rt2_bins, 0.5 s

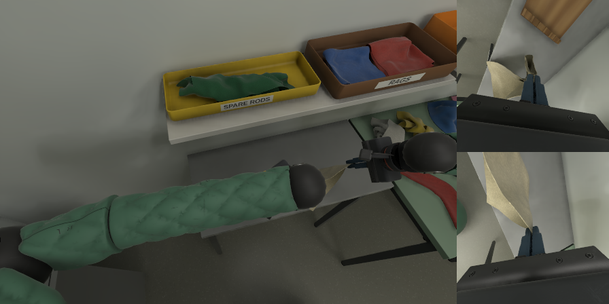R 643 -204 171, 41 16 -90, 91 -3 41, 2. L 634 20 172, 42 -14 -90, 85 40 34, 2. Base. Camera 417 211 748, 52 -9 -85, -21 -98 -3

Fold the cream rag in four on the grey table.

0 120 128 179 132 146 132 254 121 127 180 123 145 125 254 128 128 128
